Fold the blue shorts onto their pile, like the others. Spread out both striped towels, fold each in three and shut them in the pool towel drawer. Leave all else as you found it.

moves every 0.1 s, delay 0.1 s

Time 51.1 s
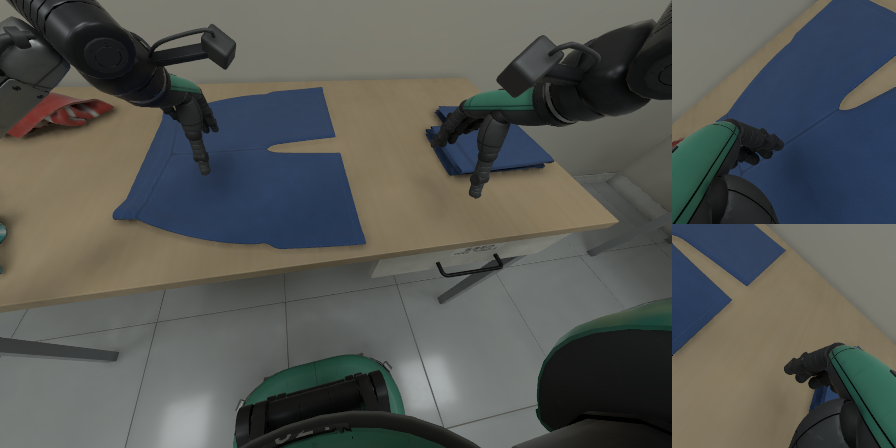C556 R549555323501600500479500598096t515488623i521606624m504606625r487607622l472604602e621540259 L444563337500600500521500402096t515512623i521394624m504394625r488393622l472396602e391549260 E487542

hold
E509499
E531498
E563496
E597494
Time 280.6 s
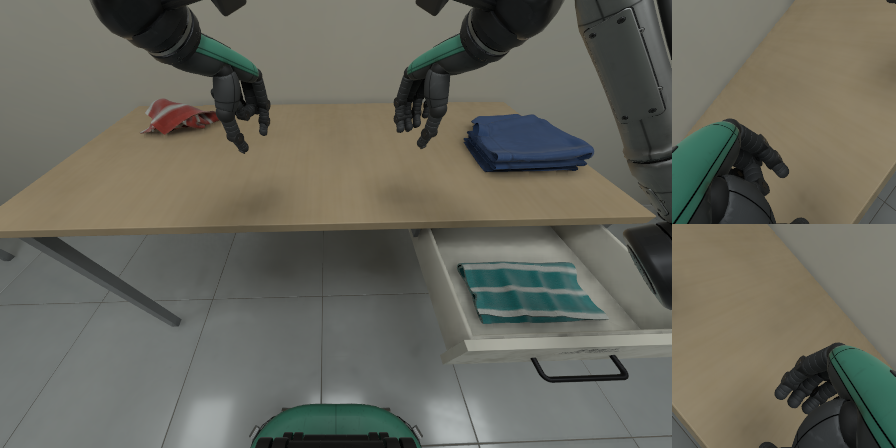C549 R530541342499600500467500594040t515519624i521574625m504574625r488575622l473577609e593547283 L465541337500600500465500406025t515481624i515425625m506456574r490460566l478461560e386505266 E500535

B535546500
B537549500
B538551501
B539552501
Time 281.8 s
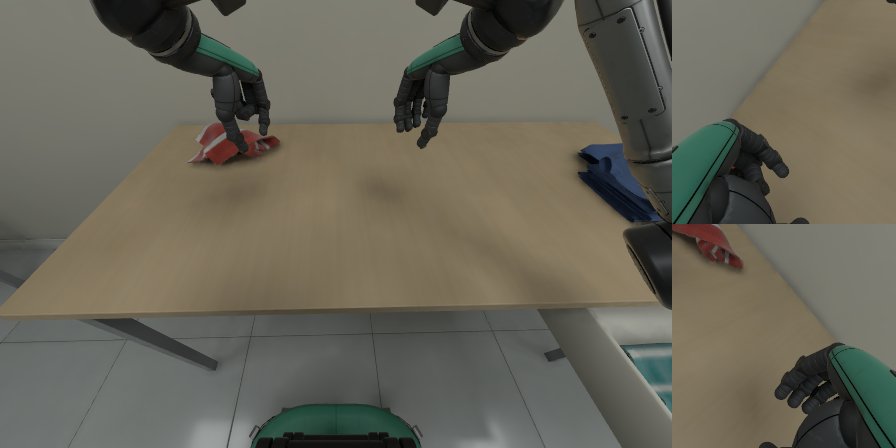C549 R530541342500600500466500594040t515519624i521574625m504574625r488575622l473577609e590547285 L465541337500600500465500406025t515481624i515425625m506456574r490460566l478461560e384505268 E500535

B534545500
B532542500
B530539500
B528536501
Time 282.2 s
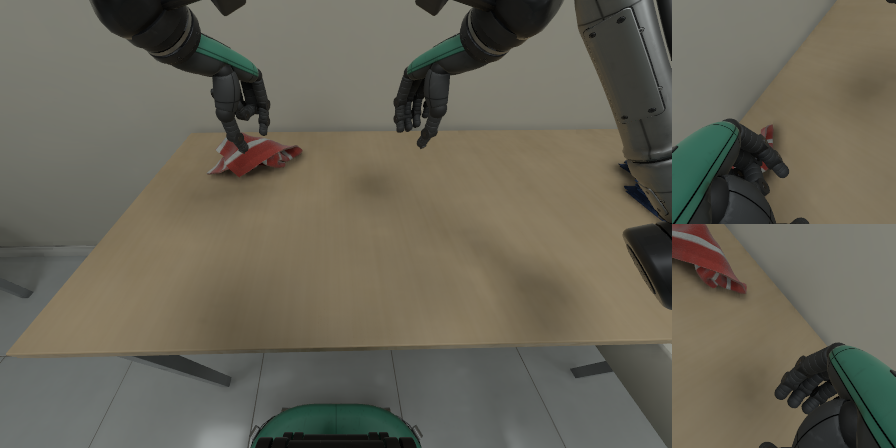C549 R530541342500600500466500594040t515519624i521574625m504574625r488575622l473577609e591547284 L465541337500600500465500406025t515481624i515425625m506456574r490460566l478461560e385505267 E500535

B525533501
B522529501
B518524500
B515520500
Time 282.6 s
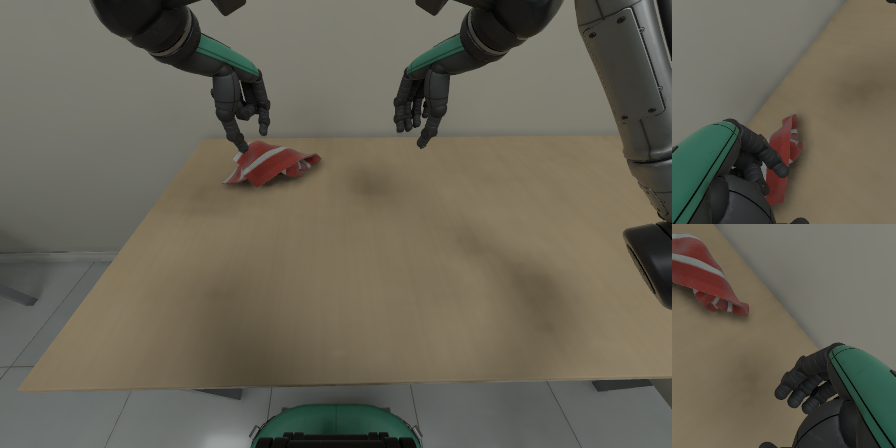C549 R530541342500600500466500594040t515519624i521574625m504574625r488575622l473577609e593547282 L465541337500600500465500406025t515481624i515425625m506456574r490460566l478461560e387505265 E500535

B512515500
B508510500
B505506500
hold
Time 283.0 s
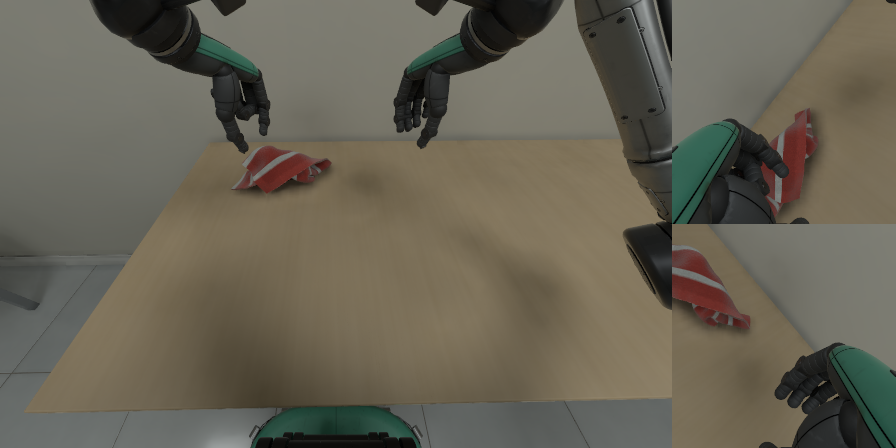C549 R530541342500600500466500594040t515519624i521574625m504574625r488575622l473577609e593547282 L465541337500600500465500406025t515481624i515425625m506456574r490460566l478461560e387505266 E500535

hold
hold
B500498500
B501490500
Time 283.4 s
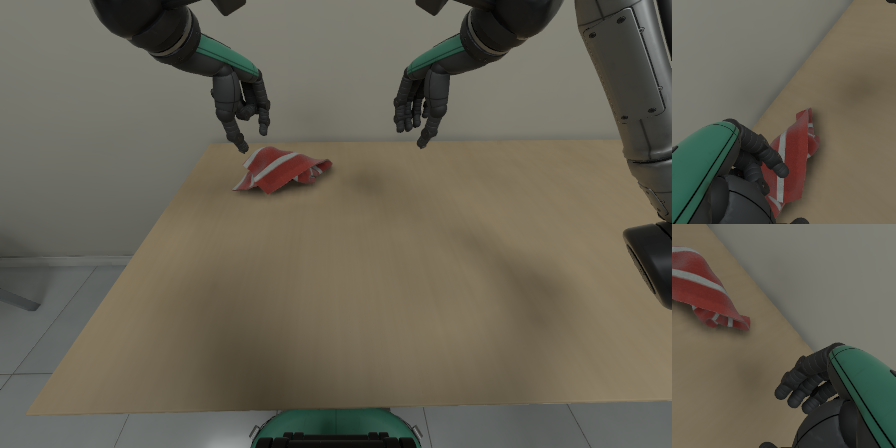C549 R530541342500600500467500594040t515519624i521574625m504574625r488575622l473577609e593547283 L465541337500600500465500406025t515481624i515425625m506456574r490460566l478461560e386505266 E500535

B502477499
B502464498
B503453498
B503445498
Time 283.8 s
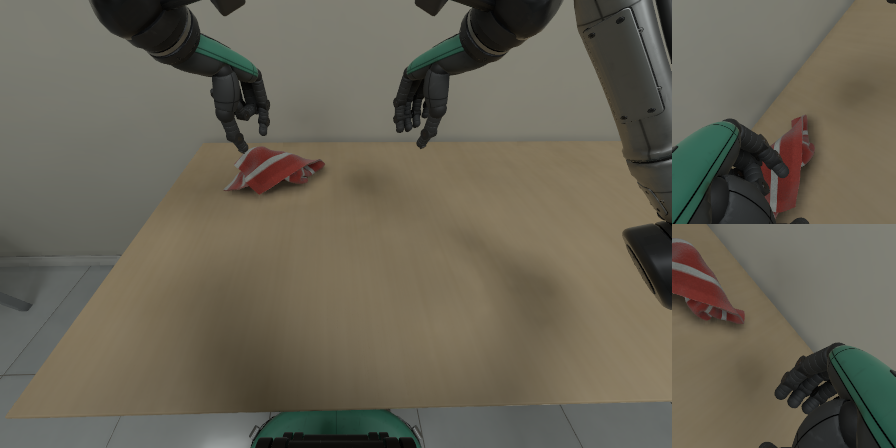C549 R530541342500600500466500594040t515519624i521574625m504574625r488575622l473577609e594547283 L465541337500600500465500406025t515481624i515425625m506456574r490460566l478461560e388505266 E500535

B504439498
B504437497
B504437497
B503441498
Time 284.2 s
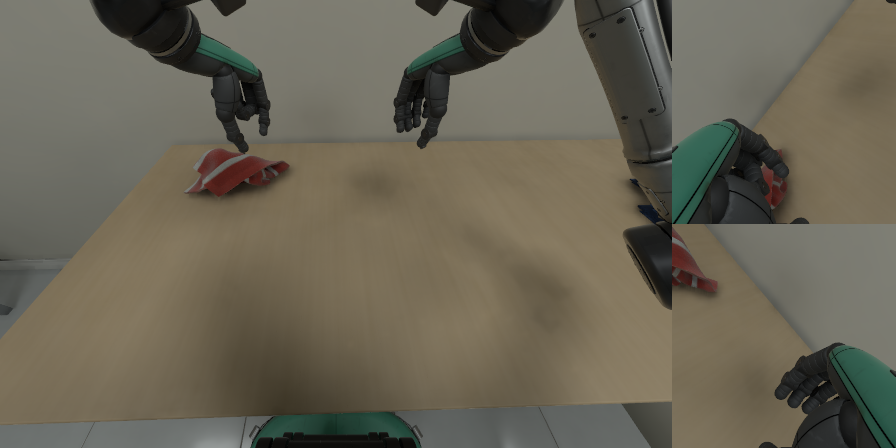C549 R530541342500600500467500594040t515519624i521574625m504574625r488575622l473577609e593547283 L465541337500600500465500406025t515481624i515425625m506456574r490460566l478461560e387505266 E500535

B503446498
B503454498
B502465498
B501477499
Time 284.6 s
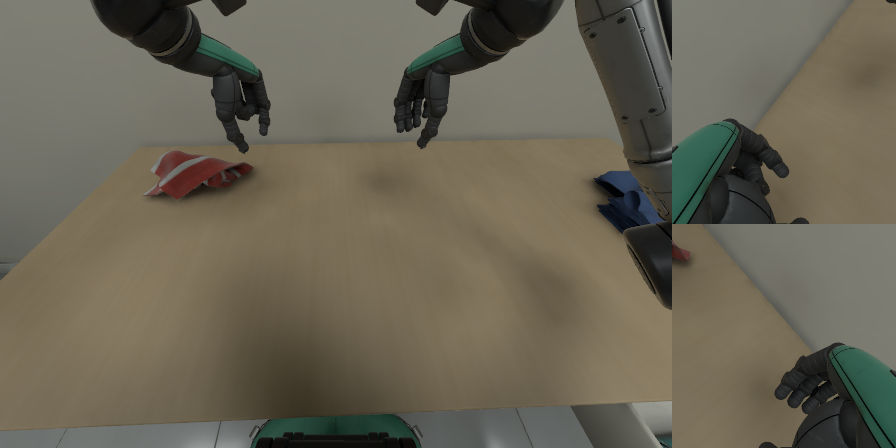C549 R530541342499600500467500594040t515519624i521574625m504574625r488575622l473577609e594547283 L465541337499600500465500406025t515481624i515425625m506456574r490460566l478461560e387505266 E500535

hold
hold
hold
hold
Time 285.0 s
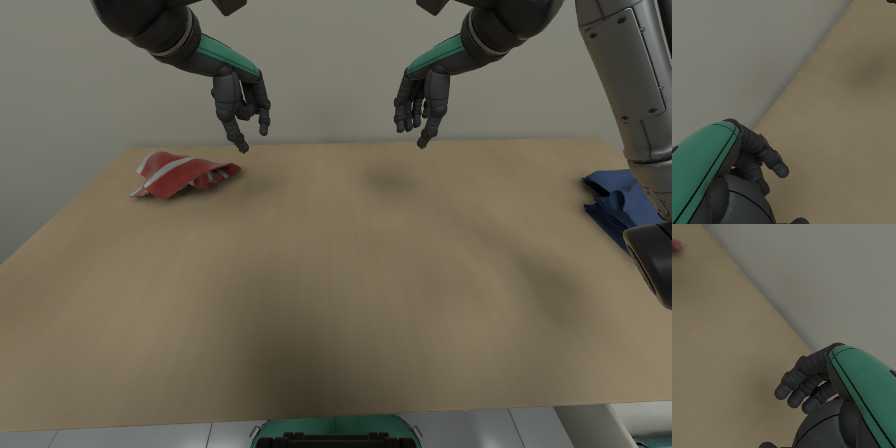C549 R530541342499600500467500594040t515519624i521574625m504574625r488575622l473577609e593547283 L465541337499600500465500406025t515481624i515425625m506456574r490460566l478461560e386505266 E500535

hold
hold
hold
hold
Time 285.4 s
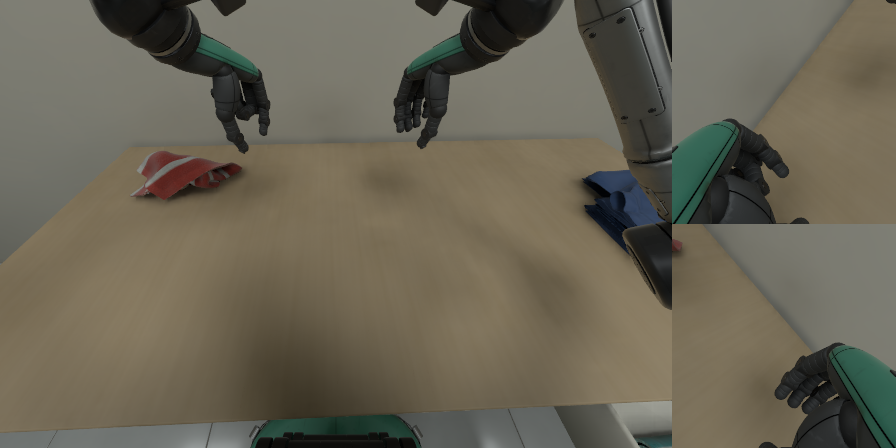C549 R530541342500600500467500594040t515519624i521574625m504574625r488575622l473577609e593547283 L465541337500600500465500406025t515481624i515425625m506456574r490460566l478461560e386505266 E500535

hold
hold
hold
L493503510500498500500t500499500i500501500
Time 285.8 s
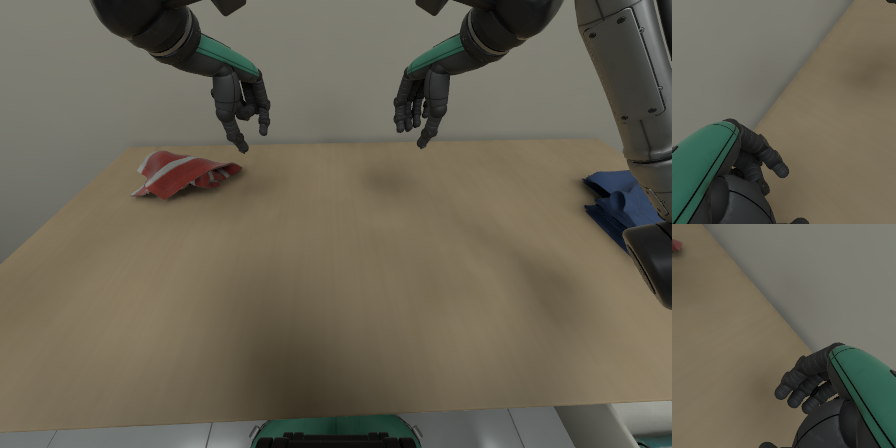C549 R530541342500600500466500594040t515519624i521574625m504574625r488575622l473577609e593547283 L465541337500600500465500406025t515481624i515425625m506456574r490460566l478461560e386505266 E500535

L484506521500496500500t500494499i500506499m500500499r500500499l501500499
L477510530500494500500t500499500i500501500m500500501r500500501l501500500
L474512535500493500500t500493499i500507499m500500499r500500499l500500499
L471514538500493500500t500501501i500499501m500500501r500500501l500500501
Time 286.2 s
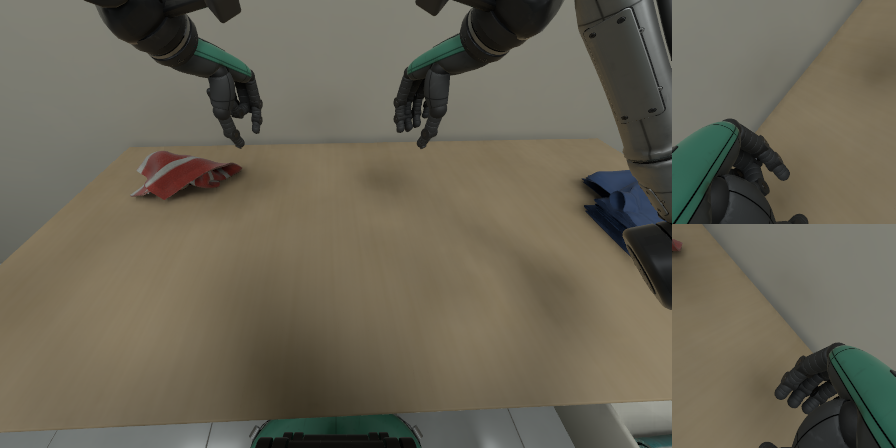C549 R530541342500600500466500594040t515519624i521574625m504574625r488575622l473577609e593547283 L459544345500600500470500405020t515477624i515429625m506456574r490460565l479461559e387507267 E500535

L470515540501492500500t500497500i500503500m500500499r500500499l500501500e505504508
L470516541501492500500t500503501i500498501m500500501r500500501l500500501
L471516540501492500500t500501500i499500500
L473517537500492500500t500501500
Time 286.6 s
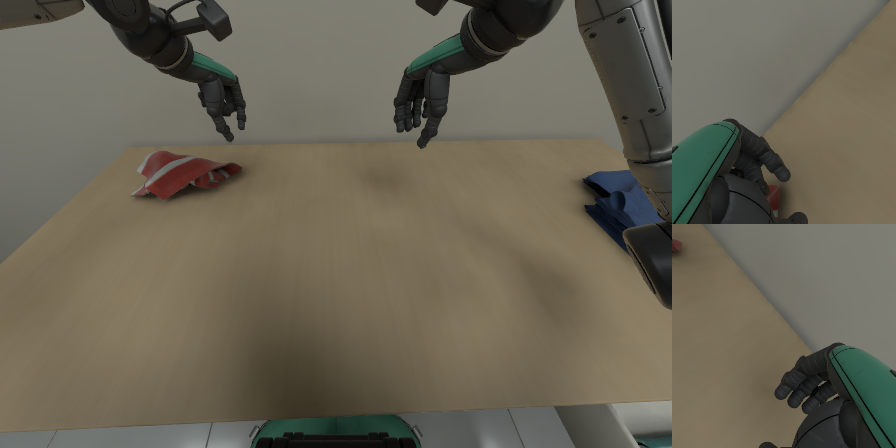C549 R530541342500600500467500594040t515519624i521574625m504574625r488575622l473577609e593547283 L445551364500600499482500402019t515477624i515429626m506457574r490460566l479461560e390510273 E500535

L475517533501492500500t500499500i500501500
L478517530501493500500
L481518527501494500500i500502500e512504513
L482520526501494501500t500496499i500505499r500500499l500500499e513505513
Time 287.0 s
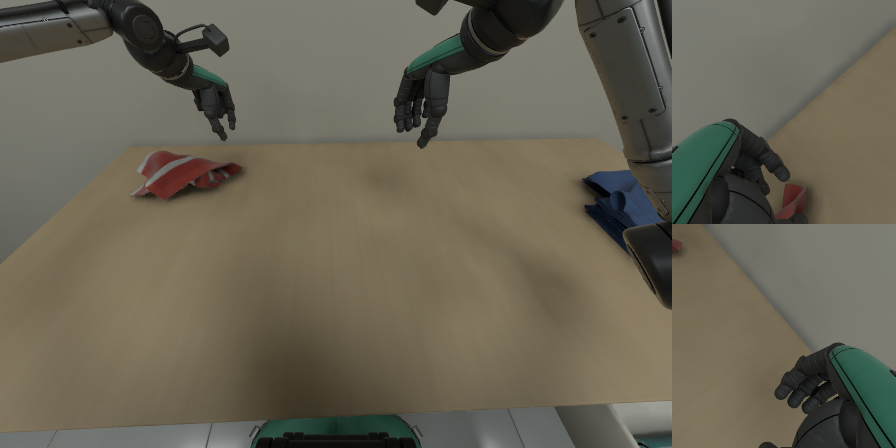C549 R530541342500600500467500594040t515519624i521574625m504574625r488575622l473577609e593547283 L436557376500600499492499400018t515476624i515430626m506457574r490460566l478461560e393513277 E500535

L482521526501493501500t500499500i500502500r500500499
L483522525501493500500t500497500i500503500
L484522523501494500500t500500501i500499500r500500501l501500500
L486521520500495500500t500498500i500504499r500499500
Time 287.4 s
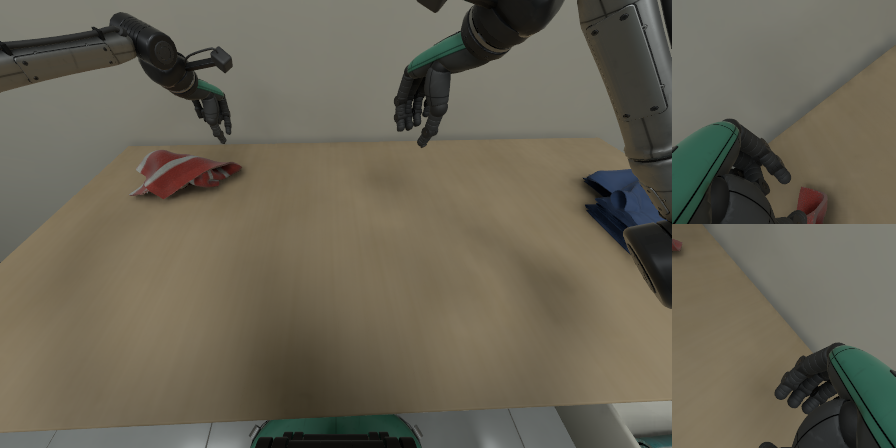C549 R530541342500600500467500594040t515519624i521574625m504574625r488575622l473577609e593546282 L428567388500600500502500400014t515474624i515433625m506457574r490460565l478461559e401518284 E500535

L489518518500495500500t500501500i500501500r500500501
L491514514501496500500t499500500i500499500
L493511510501497500500t500501500
hold
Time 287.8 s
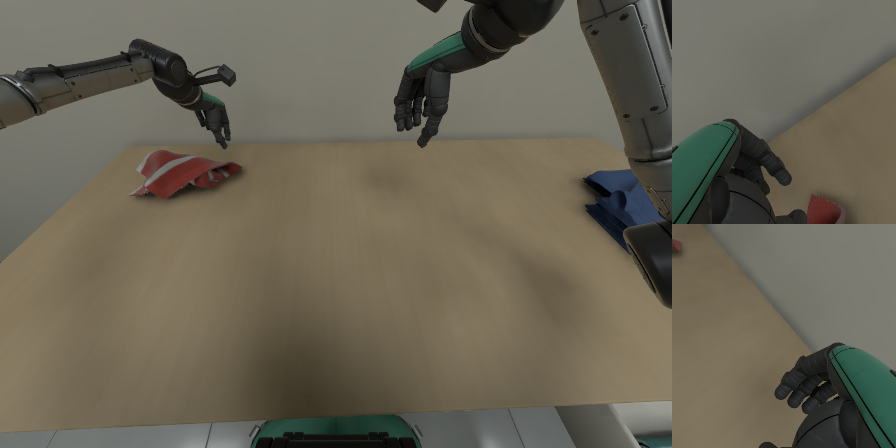C549 R530541342500600500467500594040t515519624i521574625m504574625r488575622l473577609e593546282 L423575395500600500509500400014t515474624i515433625m506456574r490460566l479461559e407522288 E500535

L500501501
hold
hold
L499505501501503501500t500498500
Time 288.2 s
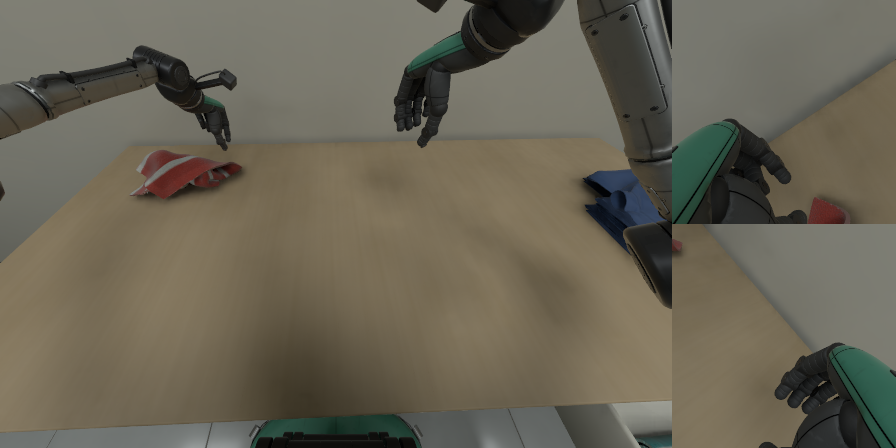C549 R530541342500600500466500594040t515519624i521574625m504574625r488575622l473577609e593546283 L423576396500600500509500400015t515474624i516432625m506456574r490460566l479461559e407522289 E500535

L497511501502507501500t500493499i500505499m500500499r500500498l500500499
L496515501502510500500t500499500i499500500m499500500r500500499l500500501
L496516501502511499500t500494499i500506499m500500499r500500499l500500499
L497517501502509500500t500502501i500499501m500500501r500500501l500500501
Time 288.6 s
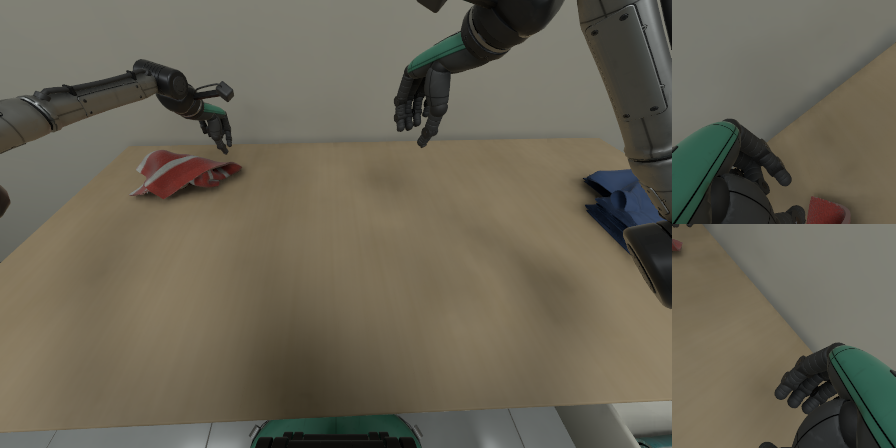C549 R530541342500600500466500594040t515519624i521574625m504574625r488575622l473577609e593546283 L421581397500600502496502400010t515470624i515435625m506456574r490460565l479461559e406527288 E500535

L497516500501506500500t500497500i500502500m501500500l500501500
L499514498t500503501i500498501m500500501l500500501
L500513496500501500500t500502500
L500511495e496500496
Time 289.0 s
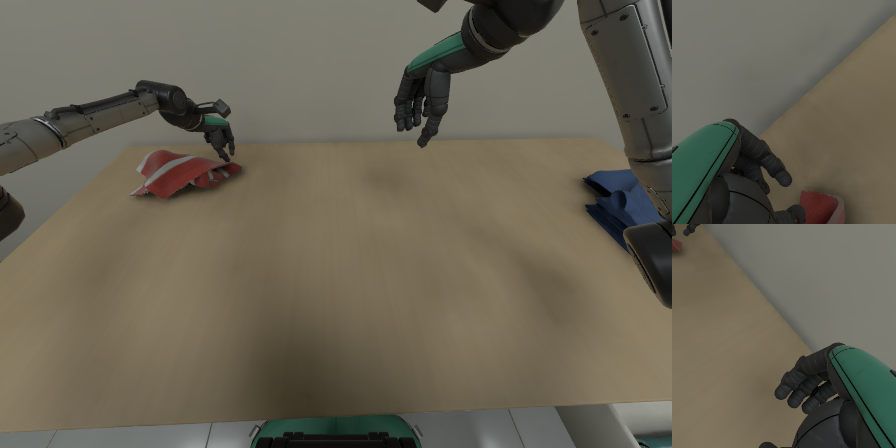C549 R530541342500600500466500594040t515519624i521574625m504574625r488575622l473577609e593546283 L421587397500600503491503400009t515470624i515435625m507457574r490460566l479461560e405530288 E500535

L501510494
L501506496
L500507496
L499504498
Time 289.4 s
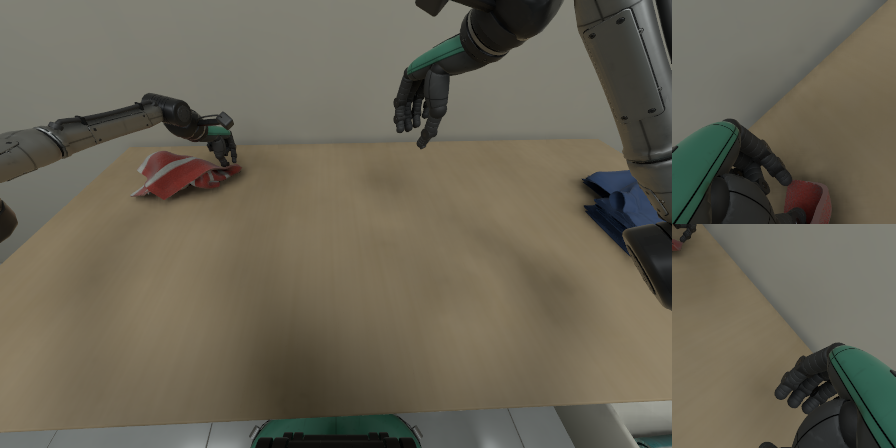C549 R530541342500600500466500594040t515519624i521574625m504574625r488575622l473577609e593547283 L421592395500600503491503400012t515472624i516434626m506457575r490460566l479461560e404531287 E500535

L500502499
L501500499
hold
L500500500
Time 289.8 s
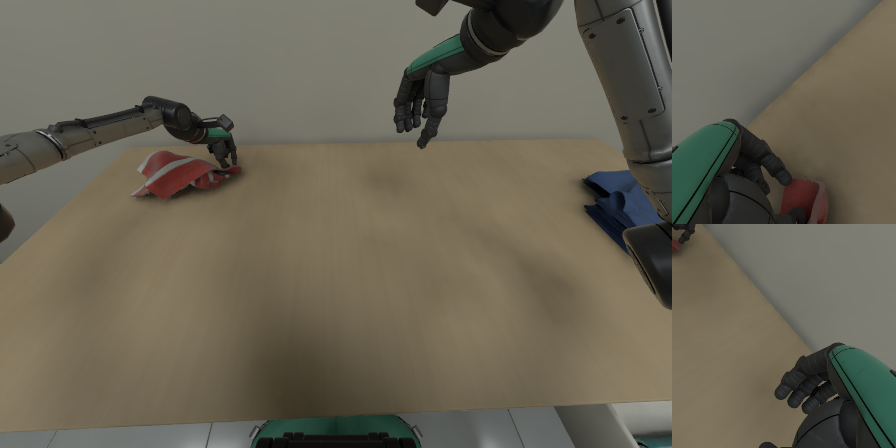C549 R530541342500600500467500594040t515519624i521574625m504574625r488575622l473577609e593547283 L421593394500600503491503400011t515472624i516434626m506457575r490460566l479461560e403531287 E500535

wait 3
L500501500
hold
hold
Li499500500
hold
hold
L500502499t500501501
Lt500498501i500503500
Lt501494499i501508498m500500499r500500499l500500499
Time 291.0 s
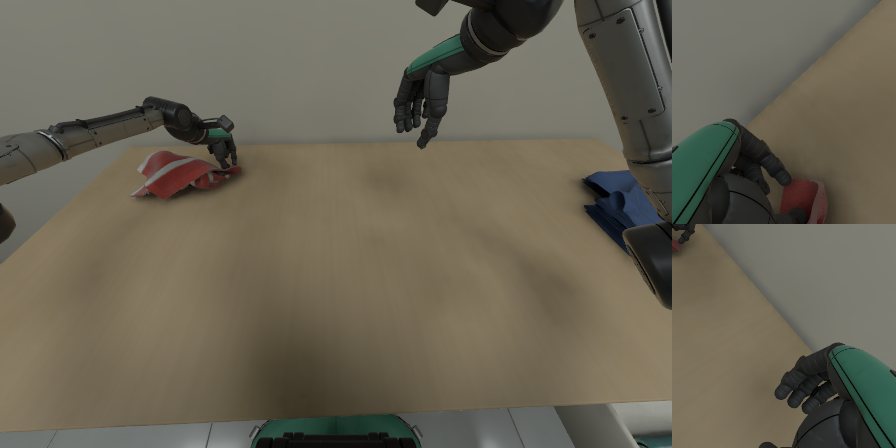C549 R530541342500600500466500594040t515519624i521574625m504574625r488575622l473577609e593547283 L421593394500600503491503400011t515471625i515434626m506457575r490460566l479461560e403531287 E500535

Lt501488496i502514496m500500497r500500497l500500497
Lt501488497i502512497l501500497
Lt501491498m500500497r500500497
L499501499t501490497i501509497m500500497r500500497l501499497
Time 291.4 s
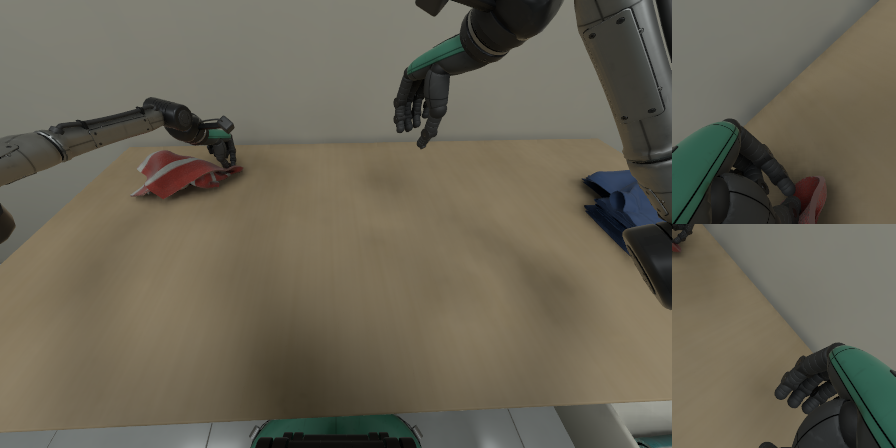C549 R530541342500600500466500594040t515519624i521574625m504574625r488575622l473577609e593547283 L421593394500600503491503400000t516461622i517447623m506457572r490460564l479461557e403531287 E500535

Lt501489496i502510496m500500497r500500497
L500500498t501491497m500500497r500500497l500500498
L500500498t501493498i501506498m500500497r500500497l500500498
Lt502489496i502511496m500500497l500500498
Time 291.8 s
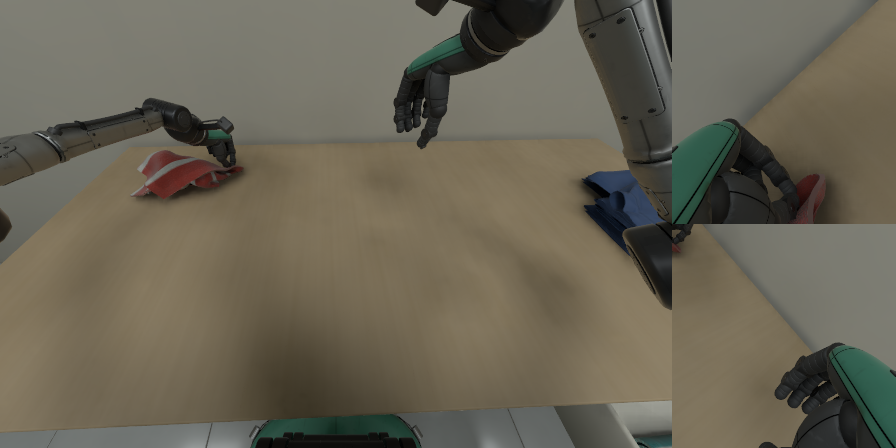C549 R530541342500600500466500594040t515519624i521574625m504574625r488575622l473577609e593547283 L421593394500600503491503400000t515458622i518448623m506456568r491460560l479460554e402531286 E500535

Lt502488495i502513495m500500497r500499498l500499498
Lt502487495m500500497l500499498
Lt502486495i501514494m500499498r499499499
Lm500499498r499499499l500499499
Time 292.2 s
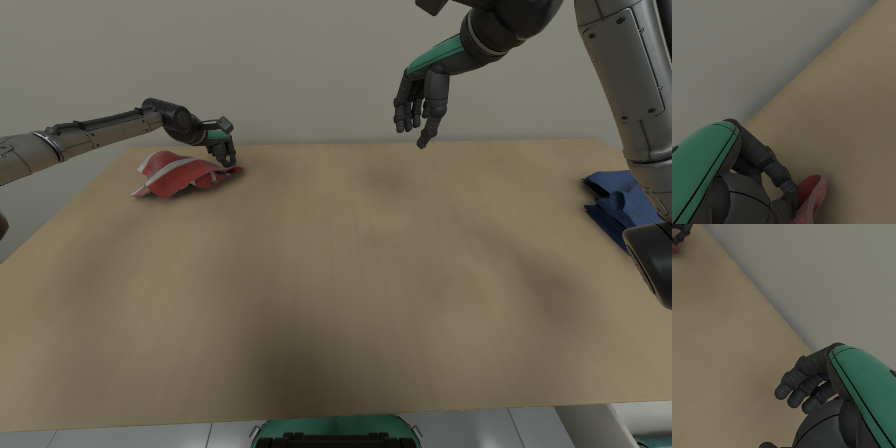C549 R530541342500600500466500594040t515519624i521574625m504574625r488575622l473577609e593547283 L421593394500600503491503400000t515458622i518449623m507456564r490459558l479459552e402531286 E500535

Li502515493
Lt503485494r500499499
Lr500499499
Lr500498499
hold
L500499500
L501495502
L502490504
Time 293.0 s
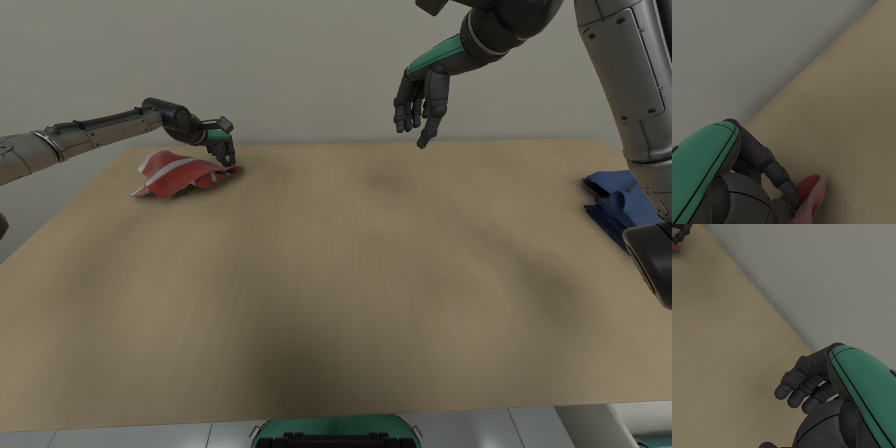C549 R530541342500600500466500594040t515519624i521574625m504574625r488575622l473577609e593547283 L421593394500600503491503400000t514458622i517449624m507455563r490457556l478458551e402531286 E500535

L503485505
L504480504t503485494
L505475501t501505502i499495502m500500502r500501502l500501502
L506472499t501500502i499499502m500501512r500503510l501503509
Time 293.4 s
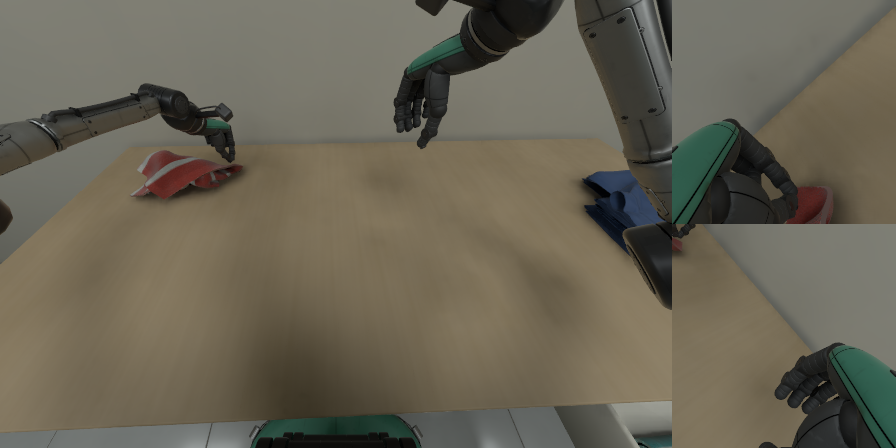C549 R530541342500600500467500594040t515519624i521574625m504574625r488575622l473577609e593547282 L423585395500600503491503400000t514458623i517448624m507455563r490457556l478459551e404528287 E500535

L506473498
L505478498t501497501i500503500e499488498
L503488499t501493498i501509497m500500501r500500501l500500501e500491499
Lt502484494i503517493m500500497r500500497l500500498
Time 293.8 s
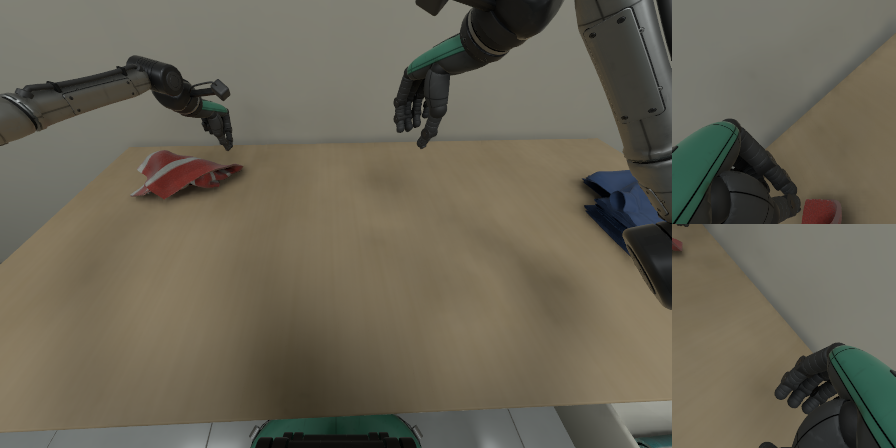C549 R530541342500600500466500594040t515519624i521574625m504574625r488575622l473577609e593547283 L424576395500600503491503400000t515459625i516447626m507456574r490460566l479461560e403523286 E500535

Lt501492497i501509497l501500497
Lt501496499i501505499m500500497r500500497
L500500500500501500500i501504499m500500497r500500498l501500498
L499500500501505502500t501499499i501502499m500500499r500500499l500499500
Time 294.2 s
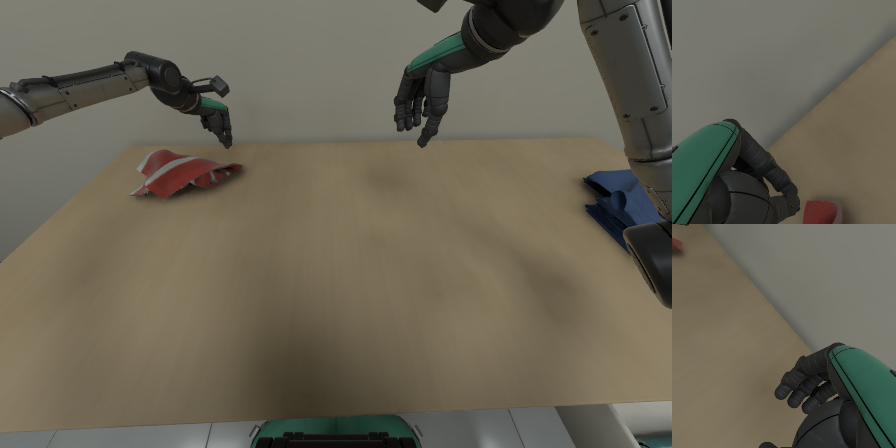C549 R530541342500600500466500594040t515519624i521574625m504574625r488575622l473577609e593546283 L425576395500600503491503400000t514459625i517448626m507456571r490460562l479461557e403523286 E500535

L498501501502509504500t501501499i500499500m500500502r500500502l500500501
L497503501502512506500t501507499i499492500m500500505r500499504l500500502
L497505501502515507500t500503500i499496500
L497506501503516507500t500507500i499493500r500500502l500500502
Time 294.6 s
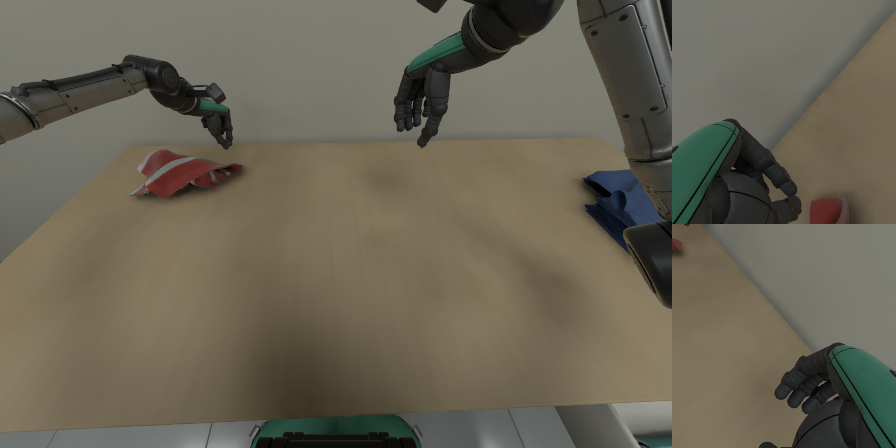C549 R530541342500600500466500594040t515519624i521574625m504574625r488575622l473577609e593546283 L423577395494600506476504403000t515463624i516444626m507457573r490460565l479461558e403524286 E500535

L496506501503516507500t500503500i500497500
L495507500503516507500t500507500i499493500
L496508500503516507500t500502501i499498500
L496509500502514506500t500506501i499494500
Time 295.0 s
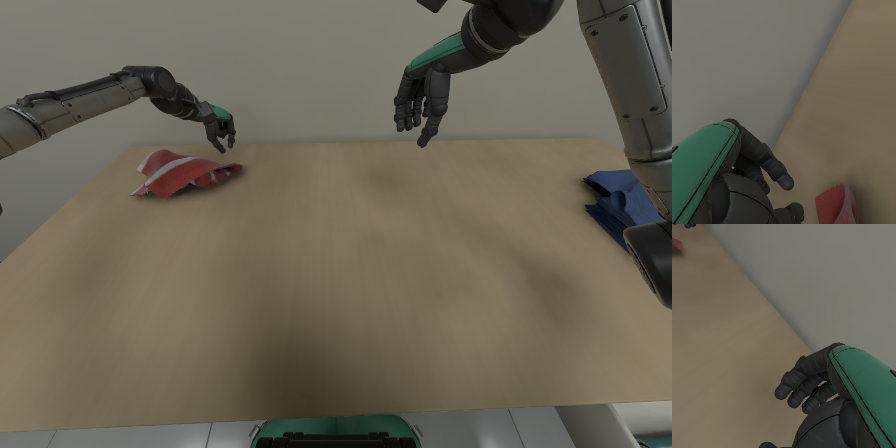C549 R530541342500600500466500594040t515519624i521574625m504574625r488575622l473577609e593546283 L421580396485598514451505413007t515469624i515438626m507456575r490460566l479461560e403528286 E500535

L497509500502511505500t500502500i500498500
L498509500501508504500t500506500i500494500
L497510500501505503500
L498511498500503501500
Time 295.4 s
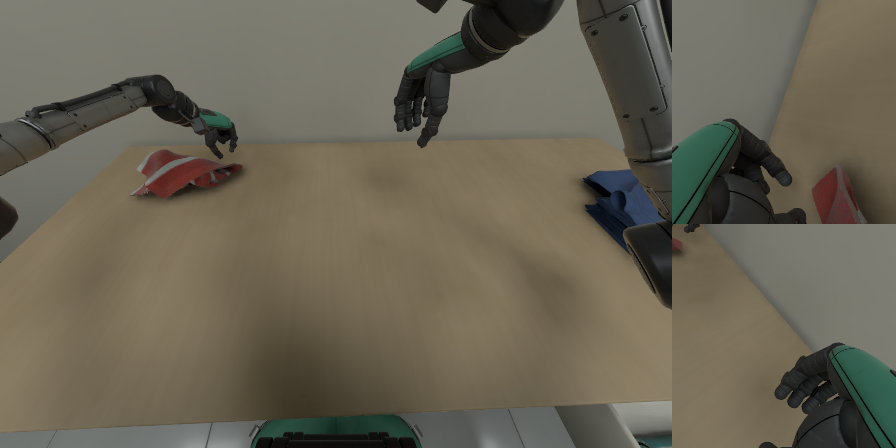C549 R530541342500600500467500594040t515519624i521574625m504574625r488575622l473577609e593546283 L420583396481597517440503420014t515473625i515433626m507456575r490460566l479461560e403531287 E500535

L498513496500501500500
L499513495
L500514495e495501496
L499511495
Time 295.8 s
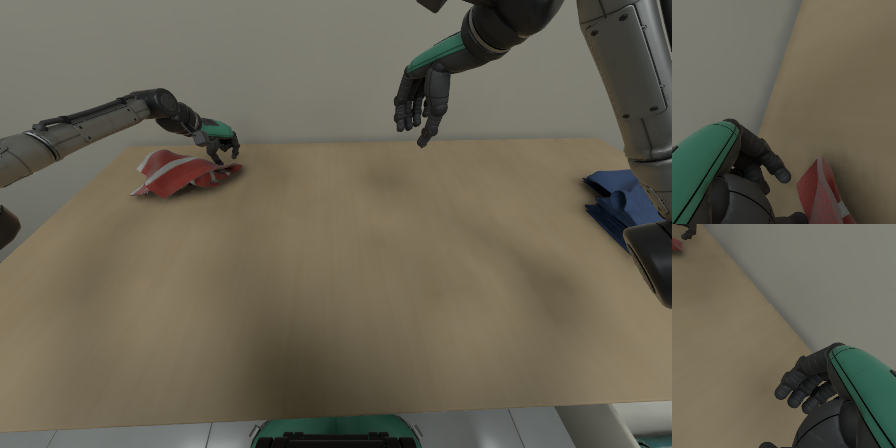C549 R530541342500600500466500594040t515519624i521574625m504574625r488575622l473577609e593546283 L420589395481597518439503421017t515476625i515431626m507456575r490460566l479461560e402533286 E500535

L500508496
L500506496
L500504497
L500502498
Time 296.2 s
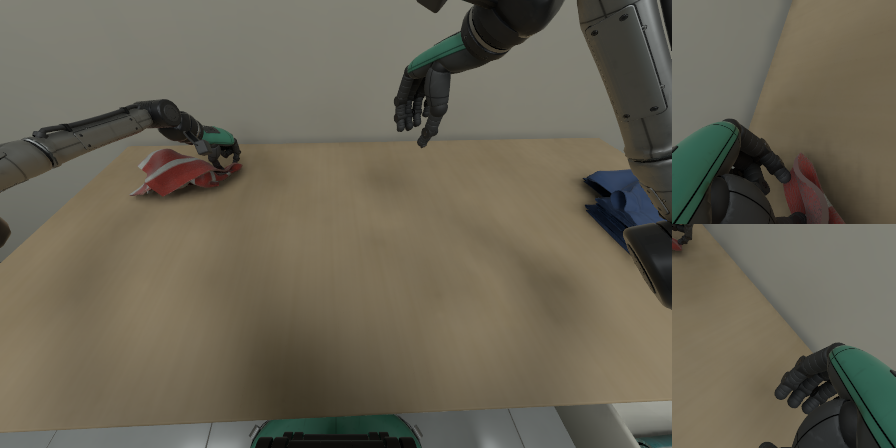C549 R530541342500600500466500594040t515519624i521574625m504574625r488575622l473577609e593546283 L419592393481597518439503421017t514475625i515431626m507456575r490460566l479461560e400533285 E500535

L500502499
Lt502501500
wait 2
Lt503502500i500499500
Li499499499
Lt503502500
hold
Lt502497500i501503500
L500502500501500499500t502489498i502511498m500500497r500500498l500499498
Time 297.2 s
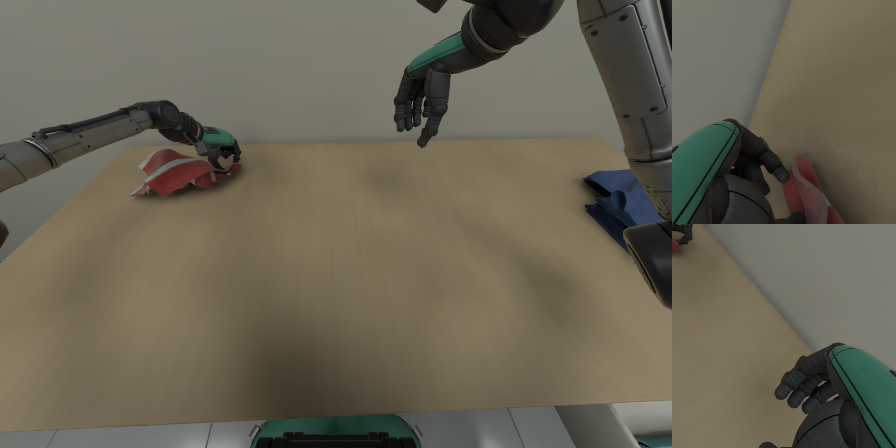C549 R530541342500600500466500594040t515519624i521574625m504574625r488575622l473577609e593546283 L419593393481597518439503421017t514476624i515430625m507456575r490460566l479461560e400533285 E500535

Lt502481495i503518495r500500497l501500497
L499502499501500499500t502480494i502518494m500500497l501500497
Lt502486496m500500497r500500497l501499497
L500500500i501508498m500500497r500500497l501500498
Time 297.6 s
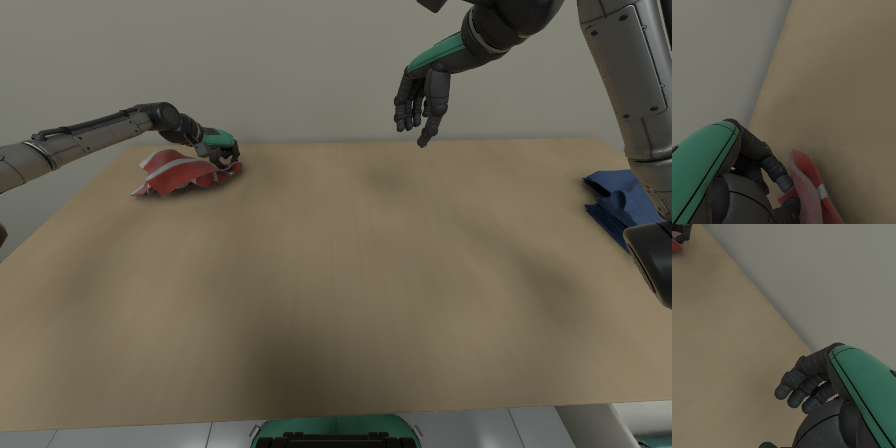C549 R530541342500600500466500594040t515519624i521574625m504574625r488575622l473577609e593546283 L419593393482597519439504421000t516462621i517445622m507456572r490460563l479461557e399534284 E500535

Lt501493498i501506499m500500497r500500497l500500498
Lt501491497i501509497m500500497r500500497l500500498
Lt501491498i501508498m500500497l500500498
Lt501489497i501510497m500500497r500499497l500499498
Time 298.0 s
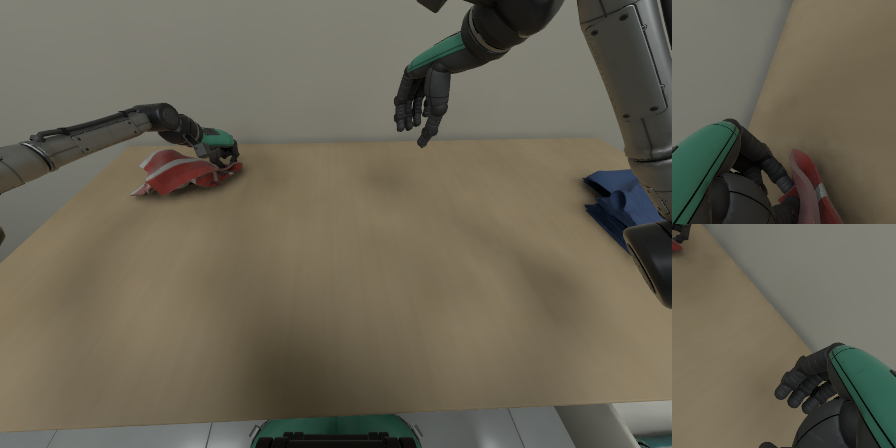C549 R530541342500600500466500594040t515519624i521574625m504574625r488575622l473577609e593546283 L419593393482597519439505421000t515462622i517445622m507456567r491460559l479460554e399534284 E500535

Li502510497m500500497
Lt502486495i503513495m500500497l500499499
Lm500499498r499499499l500499499
Lt502485494i502514494
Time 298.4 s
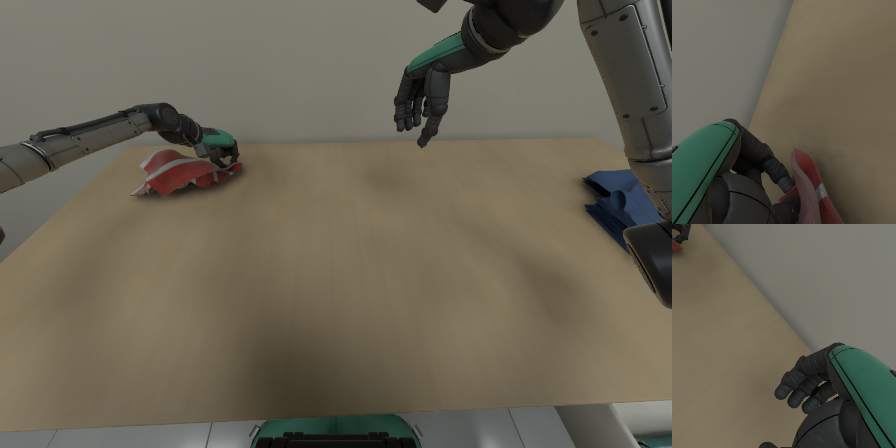C549 R530541342500600500466500594040t515519624i521574625m504574625r488575622l473577609e593546283 L419593393482596519439505421000t516461622i518445623m507456564r491459557l479459552e399534284 E500535

Lr499499499l500499499
Lr500499499
Lr500498499
hold
Li502515494
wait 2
L500498500t501484494
L500494500500499499500
L500488500500499497500
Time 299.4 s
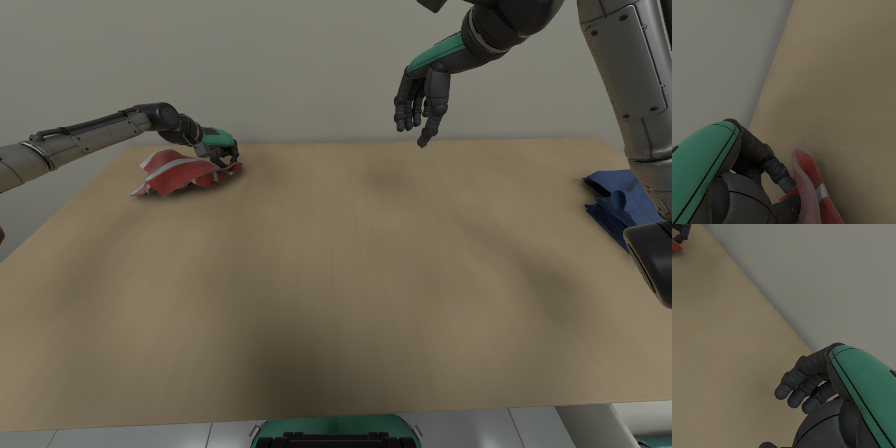C549 R530541342500600500466500594040t515519624i521574625m504574625r488575622l473577609e593546283 L419593393482597519439505421000t516461623i518445624m507455563r490457556l478458551e399534284 E500535

L501483500500499496500
L501480500500498496500
L501478499501498496500
L501476499501498496500
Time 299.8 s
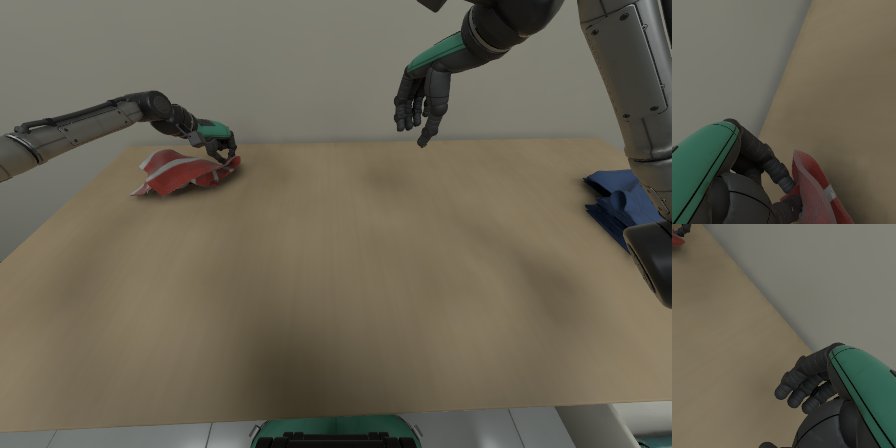C549 R530541342500600500466500594040t515519624i521574625m504574625r488575622l473577609e593546283 L420587393487597519441507419000t516461623i518445624m507455563r490457556l478458551e398532283 E500535

L502473498502498495500
L504468496503497494500
L504464494504496493500t501484494i501516494e487486489
L506461493504496493500
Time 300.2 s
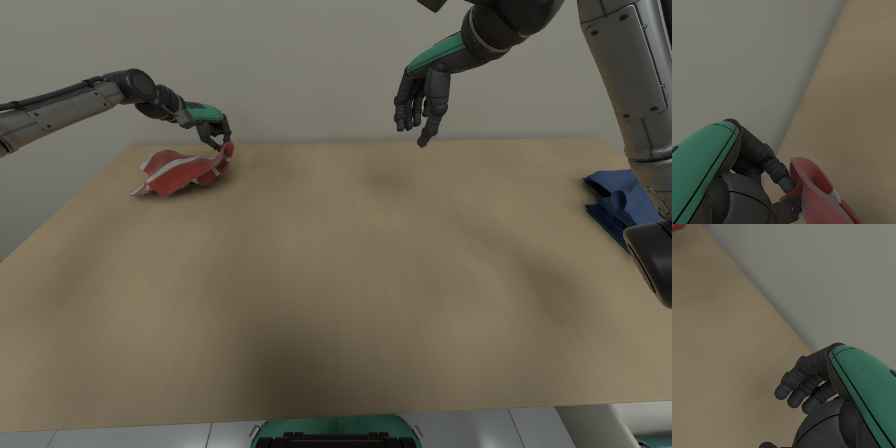C549 R530541342500600500466500594040t515519624i521574625m504574625r488575622l473577609e593546282 L421573392494597522446515417000t516461623i517445624m507455563r490457556l478458551e393527279 E500535

L506459492504497493500t502483494
L507458491505497492500t502482493i503516493
L507458491505497492500i503517493
L507459490505497494500
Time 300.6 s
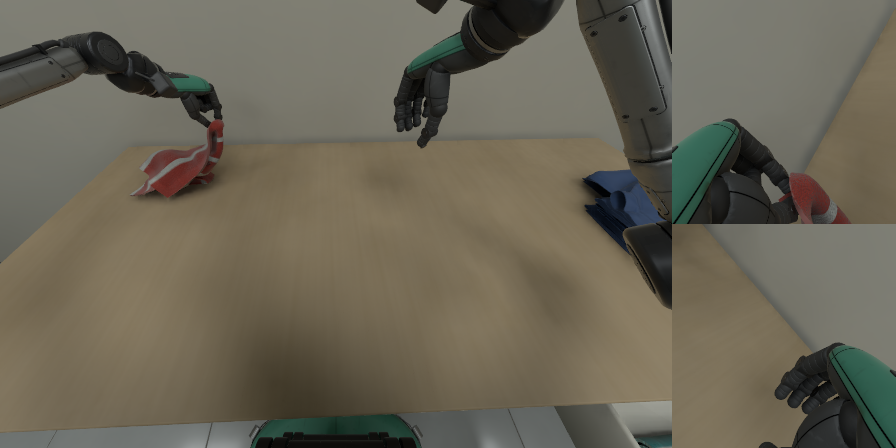C549 R530541342500600500466500594040t515519624i521574625m504574625r488575622l473577609e593547283 L424558389502596528451525416000t515461623i516445624m507455563r490457556l478458551e389523275 E500535

L508460490505497495500e492487489
L509462489506498496500t502481493e492487488
L510463489506498497500
L510463488506498499500t503481493
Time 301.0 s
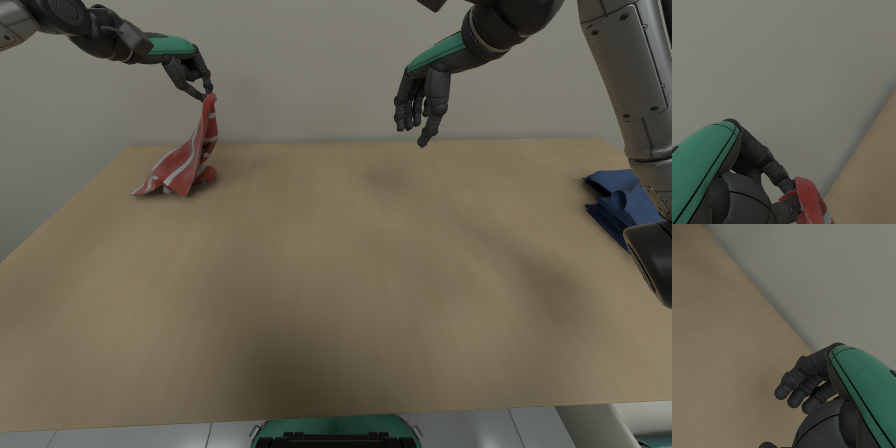C549 R530541342500600500466500594040t515519624i521574625m504574625r488575622l473577609e593546283 L427541385508593536457536417000t515461623i516445624m507455563r490457556l478458551e385519270 E500535

L511463486506497501500i504518492
L512462485507497502500
L513462484508497503500i500519491
L513463483508497503500i492513494
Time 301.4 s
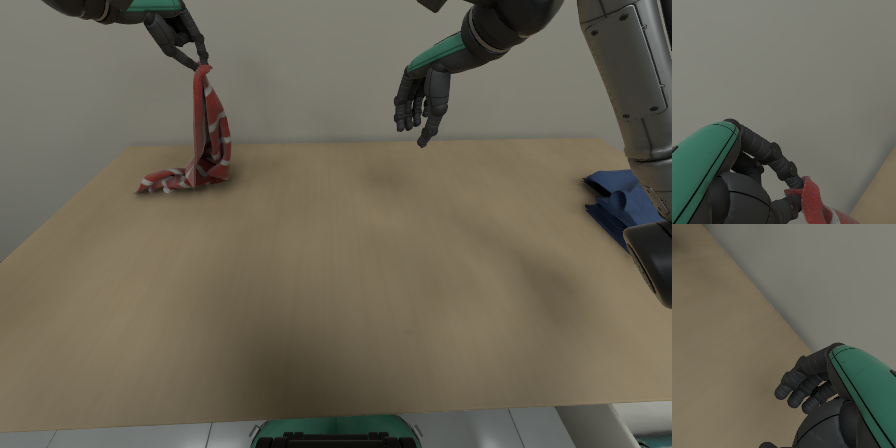C549 R530541342500600500466500594040t515519624i521574625m504574625r488575622l473577609e593546283 L432525380506589545460543419000t515458623i527449624m507455563r490457556l478458551e383515266 E500535

L514464482508498503500t505486494i495513494e498487491
L514466482507498503500i502516493
L515467481507497503500
L515468481506497502500
